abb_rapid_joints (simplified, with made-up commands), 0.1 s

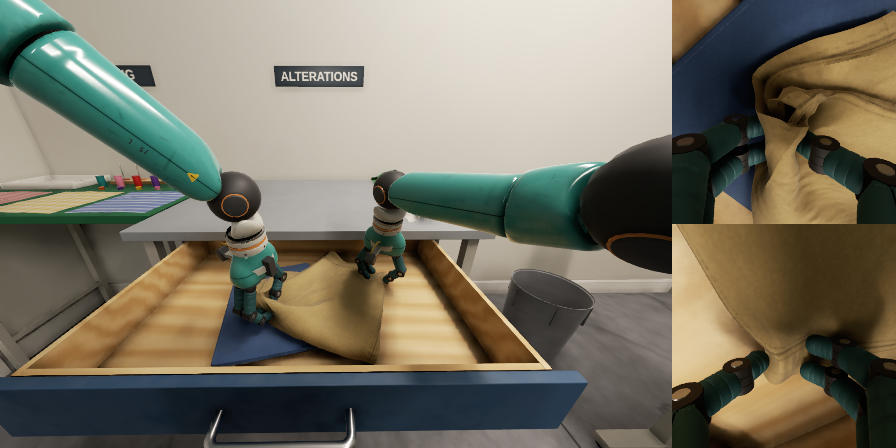R joints 74 16 -36 41 36 -71 -29, 657 -106 669, 23 0 -97, 48 87 11, 26, tips 0 -20 144, 12 25 146, -12 20 146. L joints 106 40 -122 84 -88 37 41, 535 133 680, 12 -5 -99, 88 -45 13, 10, tips 0 13 140, 12 -14 142, -12 -13 142. Torso joints 431. Base. Head 0 23. Camera 195 0 1002, 92 0 -39, 0 -100 0
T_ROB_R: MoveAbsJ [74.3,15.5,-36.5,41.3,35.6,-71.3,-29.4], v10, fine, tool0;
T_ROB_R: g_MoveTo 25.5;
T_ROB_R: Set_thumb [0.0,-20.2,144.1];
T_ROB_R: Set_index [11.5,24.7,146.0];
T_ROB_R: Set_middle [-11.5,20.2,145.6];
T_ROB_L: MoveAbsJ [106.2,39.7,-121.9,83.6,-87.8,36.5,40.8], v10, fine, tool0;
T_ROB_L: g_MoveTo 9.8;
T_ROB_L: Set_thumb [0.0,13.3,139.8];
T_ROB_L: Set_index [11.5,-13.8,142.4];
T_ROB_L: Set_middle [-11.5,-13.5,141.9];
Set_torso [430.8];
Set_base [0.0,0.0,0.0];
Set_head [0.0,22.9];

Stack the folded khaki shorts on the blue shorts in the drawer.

T_ROB_R: MoveAbsJ [74.3,15.5,-36.7,41.1,35.4,-71.5,-29.3], v30, fine, tool0;
T_ROB_R: g_MoveTo 0.0;
T_ROB_R: Set_thumb [0.0,0.8,135.1];
T_ROB_R: Set_index [11.5,5.7,140.0];
T_ROB_R: Set_middle [-11.5,3.2,139.6];
T_ROB_L: MoveAbsJ [106.2,39.7,-122.0,83.6,-87.8,36.5,40.8], v20, fine, tool0;
T_ROB_L: g_MoveTo 0.0;
T_ROB_L: Set_thumb [0.0,5.8,138.1];
T_ROB_L: Set_index [11.5,-7.0,141.1];
T_ROB_L: Set_middle [-11.5,-7.5,141.9];
Set_base [-0.2,0.0,0.0];
Set_head [-0.1,22.9];
